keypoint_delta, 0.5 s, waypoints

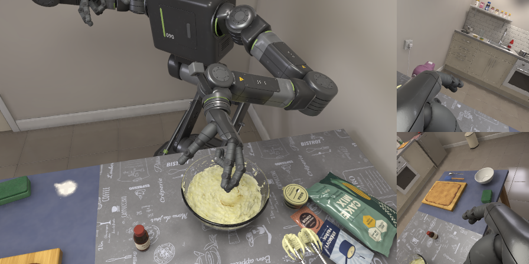R -259 328 843, 53 50 -69, -85 27 -46, 96, tips 15 -12 123, 23 106 124, 6 106 125, -10 40 66, -21 39 60. L 9 469 377, -51 50 -70, -74 15 65, 96, tips 15 12 123, 23 -106 124, 6 -106 125, -10 -40 66, -21 -39 60. Camera 780, 0 69 72, 100 1 0

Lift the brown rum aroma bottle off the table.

R499500500500501500500500500t500500500i499500500m500500500r500500501l500500500 L342670537522463430566494498t500500500i499500500m500500500r500500500l500500500
